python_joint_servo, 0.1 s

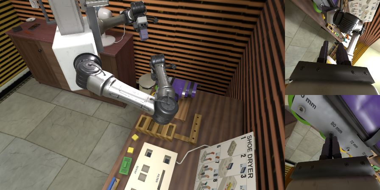R joints 70 38 -80 124 -110 94 65, 422 -116 136, 10 3 -99, 32 -95 0, 5. L joints 79 38 -53 131 98 -74 -83, 369 39 373, 4 -70 -71, 4 -71 70, 24. Torso joints 320. Base. Camera 150 -894 878, 14 68 -72, 97 -23 -3
right.servo_j([1.230, 0.663, -1.395, 2.159, -1.912, 1.640, 1.129])
right.gripper.move(0.005)
left.servo_j([1.373, 0.662, -0.924, 2.288, 1.716, -1.291, -1.457])
left.gripper.move(0.024)
torso.move(0.320)
base.move(0.000, 0.000, 0.000)

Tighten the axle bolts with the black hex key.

right.servo_j([1.239, 0.662, -1.391, 2.159, -1.901, 1.644, 1.114])
right.gripper.move(0.000)
